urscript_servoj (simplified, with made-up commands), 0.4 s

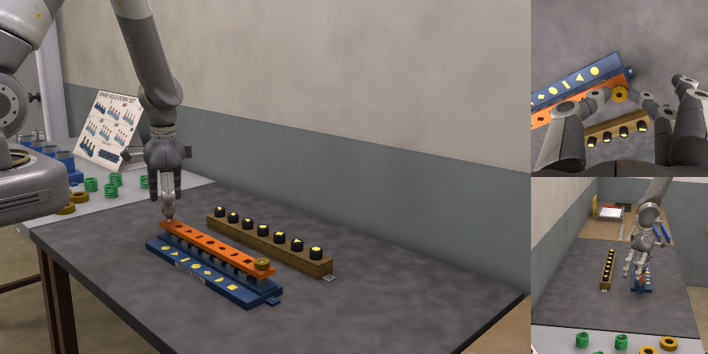R joints -7 30 7 127 -15 26 -46, 470 99 957, 1 1 -100, 50 87 2, 24, tips 0 -25 175, 30 95 176, 0 22 178, -30 94 176. Torso joints 880. Camera -182 -915 1382, 67 69 -29, 71 -70 0
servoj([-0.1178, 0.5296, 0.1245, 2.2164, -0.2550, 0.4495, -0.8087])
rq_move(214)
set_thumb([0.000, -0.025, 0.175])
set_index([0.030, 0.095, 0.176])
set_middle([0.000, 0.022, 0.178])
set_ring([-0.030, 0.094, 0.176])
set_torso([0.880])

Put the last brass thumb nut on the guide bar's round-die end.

servoj([-0.1202, 0.5469, 0.1216, 2.2139, -0.2528, 0.4320, -0.8033])
rq_move(239)
set_thumb([0.000, -0.019, 0.173])
set_middle([0.000, 0.011, 0.174])
